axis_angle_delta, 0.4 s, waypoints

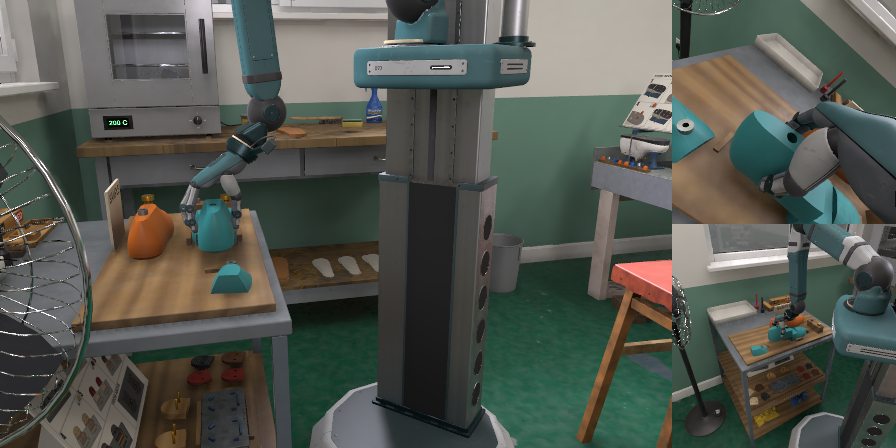R 426 -230 86, 7 8 -99, 73 -68 0, 59, tips 14 11 124, 24 84 125, 7 85 125. Base. Camera 1130 513 369, -80 -53 -28, -55 84 -1

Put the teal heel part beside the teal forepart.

position: -0.1 -0.1 -1.8; rotation: -0.04 -0.01 -1.00 0.5; gripper: 4.4; thumb: 0.5 4.1 -1.1; index: -0.2 -2.1 -0.3; middle: -0.1 -2.1 -0.6
base: 0.0 0.0 0.0
